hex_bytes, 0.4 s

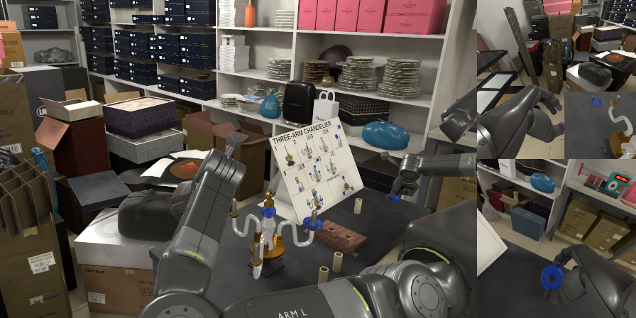R 621 648 1279, -22 95 23, 71 0 70, 49, tips 15 13 125, 23 77 125, 6 77 126, -10 40 61, -21 40 55. L -77 414 725, 21 86 46, 91 0 -41, 24, tips 15 -28 124, 24 -66 125, 6 -66 125, -10 -40 66, -22 -39 60. Base. Camera 666, 0 36 93, 100 -1 0

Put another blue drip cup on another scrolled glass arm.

89F76960680A7F67E3A338008008008008008008008008008018007DE7F78087DD8037FE803800800800C09800800800800800800800800800800800800800800800800800800
